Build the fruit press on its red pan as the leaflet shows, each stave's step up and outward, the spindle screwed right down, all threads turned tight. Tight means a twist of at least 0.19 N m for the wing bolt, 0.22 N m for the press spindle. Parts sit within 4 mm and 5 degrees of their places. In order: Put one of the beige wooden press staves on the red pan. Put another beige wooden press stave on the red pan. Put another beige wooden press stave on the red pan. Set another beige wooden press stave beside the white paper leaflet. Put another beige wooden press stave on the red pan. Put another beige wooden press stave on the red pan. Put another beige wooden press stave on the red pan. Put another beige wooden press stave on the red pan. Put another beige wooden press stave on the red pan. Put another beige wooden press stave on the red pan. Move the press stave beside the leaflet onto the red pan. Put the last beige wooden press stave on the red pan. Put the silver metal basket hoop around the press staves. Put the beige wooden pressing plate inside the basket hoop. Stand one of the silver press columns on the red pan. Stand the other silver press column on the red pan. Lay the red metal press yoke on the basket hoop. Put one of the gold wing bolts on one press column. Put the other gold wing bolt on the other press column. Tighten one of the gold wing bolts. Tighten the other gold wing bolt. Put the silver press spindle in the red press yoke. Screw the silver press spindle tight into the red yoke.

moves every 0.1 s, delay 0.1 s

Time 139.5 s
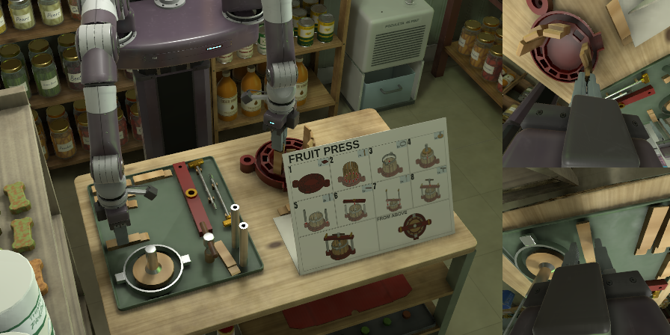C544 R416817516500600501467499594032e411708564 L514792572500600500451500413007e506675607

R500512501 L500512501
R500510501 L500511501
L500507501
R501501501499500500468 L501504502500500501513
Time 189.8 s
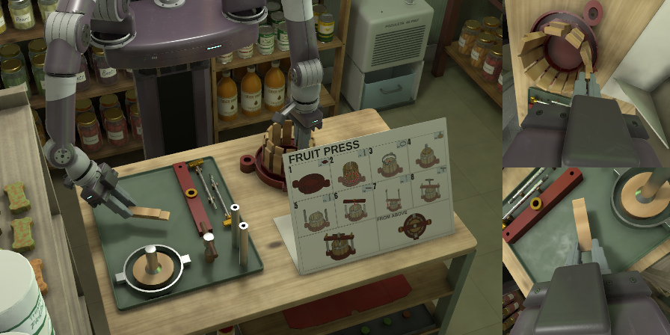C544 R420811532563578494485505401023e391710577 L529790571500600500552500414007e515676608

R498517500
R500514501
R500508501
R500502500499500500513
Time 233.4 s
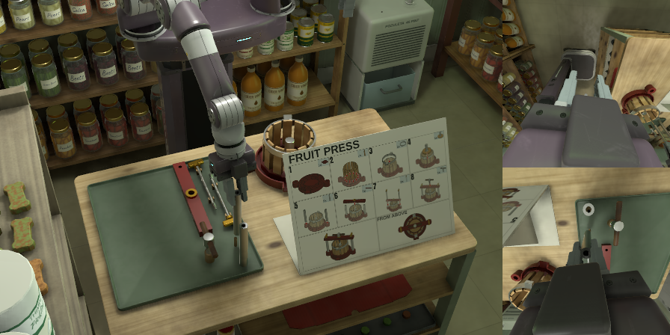C544 R489781516509598481411500455019e455694582 L567762687500600500519500402035e526649680

R530467537501490500500
R533470541501489500500
R536474543501488500500
R537477544501488500500
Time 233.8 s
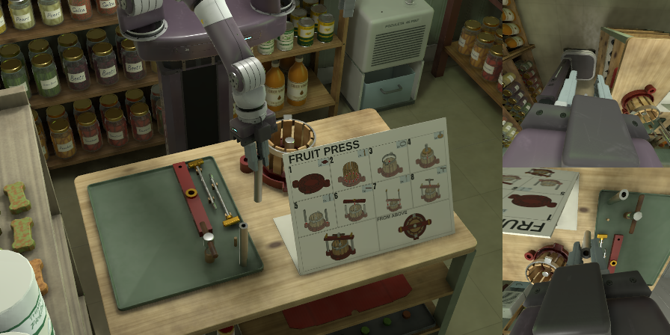C544 R502768532512598483418500442019e459682592 L568762688500600500519500402035e526649680

R537480545501488500500
R538483547501488500500
R539488547501487500500
R539491547501487500500
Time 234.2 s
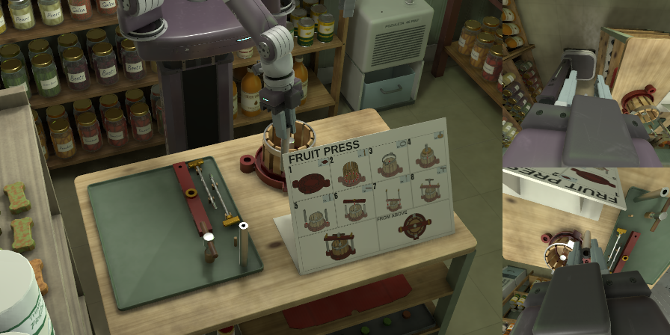C544 R519760550514598486430500429019e465675602 L568762688500600500519500402035e526649680

R539495547500487499500
R539499547500487499500
R539505547500487499500
R538510545500488499500
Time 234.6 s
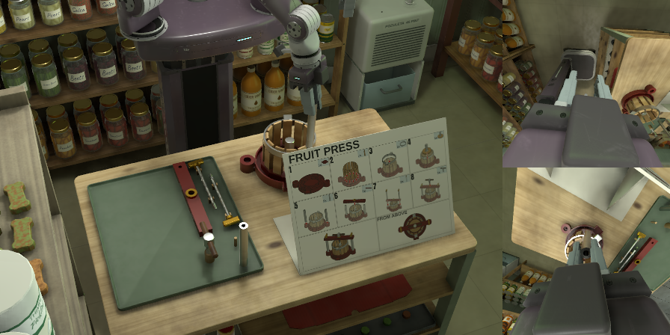C544 R536759570516598489445499417019e472675611 L568762688500600500519500402035e526649680

R532515539500489499500
R524520531501491499500
R515526519501495499500
R507531509500498499500
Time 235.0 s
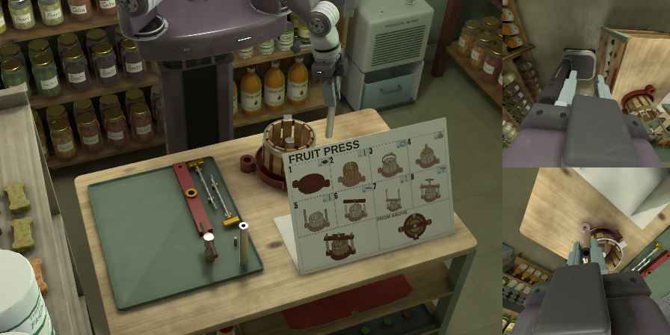C544 R549766584518598491457500410019e480680617 L568762688500600500519500402035e526649680

R502533504
R500533502
R499528501
R498520500
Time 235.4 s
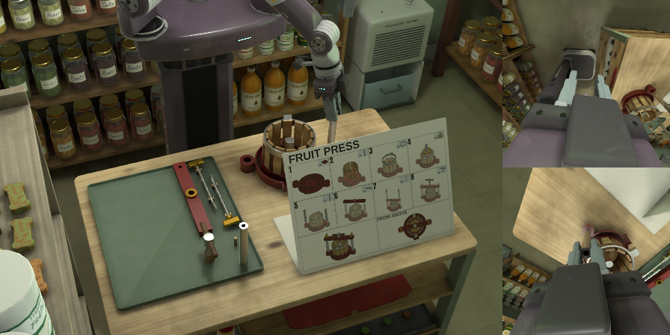C544 R551781586519598491458500409019e485687617 L568762688500600500519500402035e526649680

R498510500
hold
hold
hold
hold
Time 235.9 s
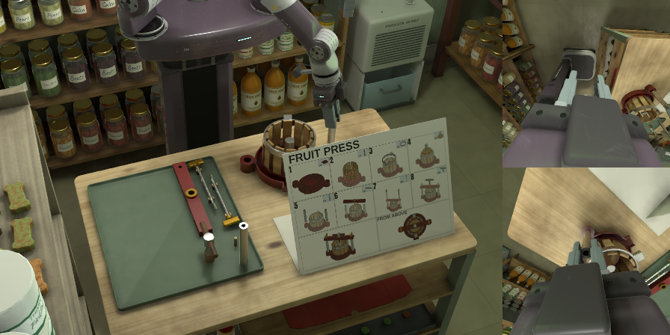C544 R551785586519598491458500409019e486691616 L568762688500600500519500402035e526649680

R493501503497500493500
R487504505494500487500
R483504506493500484500
R484503506494500485500
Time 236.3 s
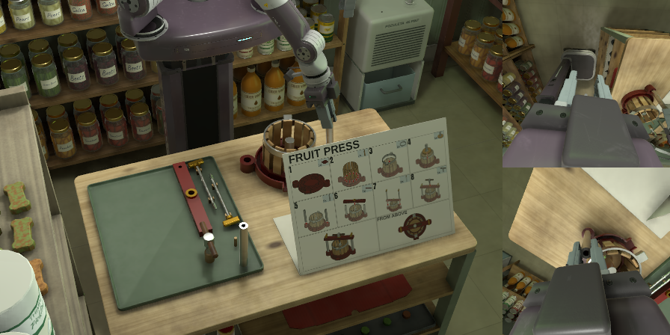C544 R548786587531594486458500409019e482687618 L568762688500600500519500402035e526649680

R489504504496500491500
R494504502
R497504501
R496502501
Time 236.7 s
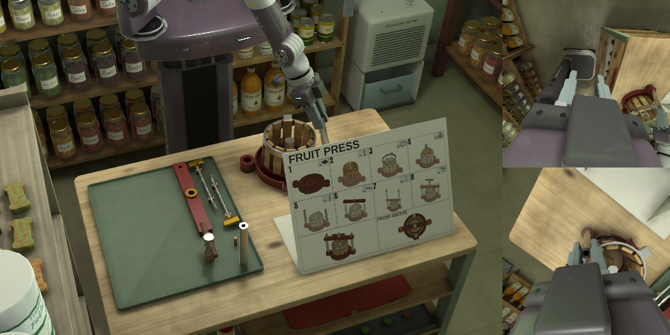C544 R544788589541589481458500409019e478684619 L568762688500600500519500402035e526649680

R495501502
R496501501500500501500
R501500499502500505500
R506499497504500509500
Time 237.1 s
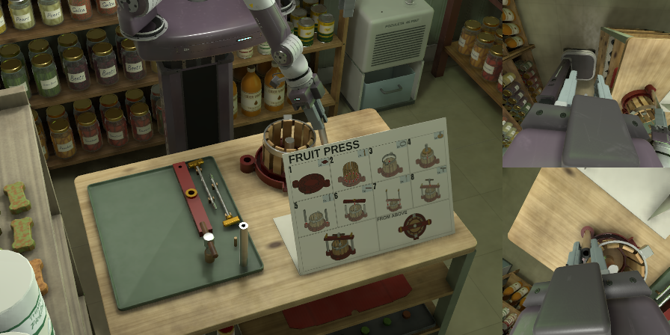C544 R543789589541590481458500409019e478684619 L568762688500600500519500402035e526649680

R510498495505500511500
R511498494505500510500
R512498494505500509500
R510499495504500508500
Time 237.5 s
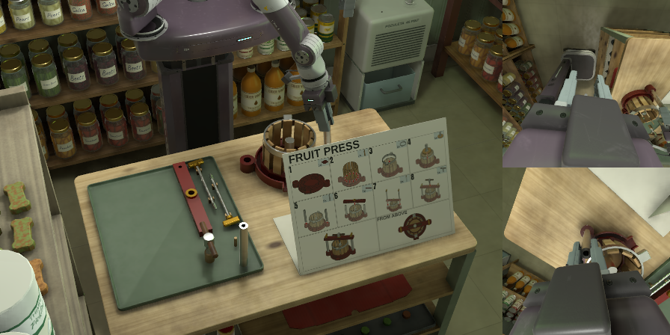C544 R548789587525596489458500409019e483688617 L568762688500600500519500402035e526649680

R506501498502500505500
R502503499
R500504500
R500504500
